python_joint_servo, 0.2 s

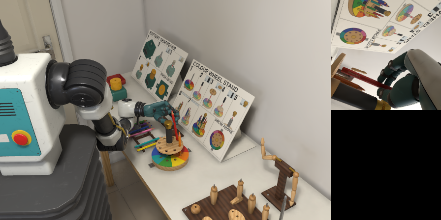R joints 23 1 48 -85 -107 25, 365 -393 963, -81 -58 -3, 58 -81 9, 7, tips 15 35 125, 24 57 125, 6 58 125, -9 41 64, -21 39 57. Torso joints 451. Base. Camera -733 -423 1746, 83 5 -55, 2 -100 -5
arm.servo_j([0.394, 0.010, 0.831, -1.486, -1.861, 0.441])
arm.gripper.move(0.007)
arm.move_thumb(0.015, 0.035, 0.125)
arm.move_index(0.024, 0.057, 0.125)
arm.move_middle(0.006, 0.058, 0.125)
arm.move_ring(-0.009, 0.041, 0.064)
arm.move_little(-0.021, 0.039, 0.057)
torso.move(0.451)
base.move(0.000, 0.000, 0.000)

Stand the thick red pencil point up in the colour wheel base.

arm.servo_j([0.404, 0.013, 0.795, -1.495, -1.864, 0.477])
arm.gripper.move(0.003)
arm.move_thumb(0.015, 0.038, 0.124)
arm.move_index(0.024, 0.055, 0.125)
arm.move_middle(0.006, 0.056, 0.125)
